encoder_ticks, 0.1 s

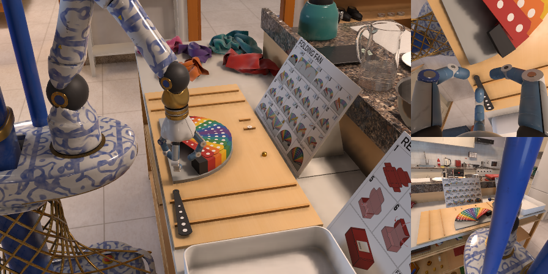R joints 21 11 -14 130 8 39 8, 338 -180 884, 2 3 -100, 66 -75 -1, 40, tips 0 -28 133, 24 14 132, -24 14 133. Torso joints 482. Base. Camera 216 -1170 1573, 16 84 -52, 98 -20 -2
2287,2178,1884,3532,2134,2487,2137,40,0,-28,133,24,14,132,-24,14,133,482,0,0,2048

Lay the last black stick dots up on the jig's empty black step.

2353,2229,1842,3483,2151,2494,2112,40,0,-27,133,24,14,132,-25,14,132,482,0,0,2048
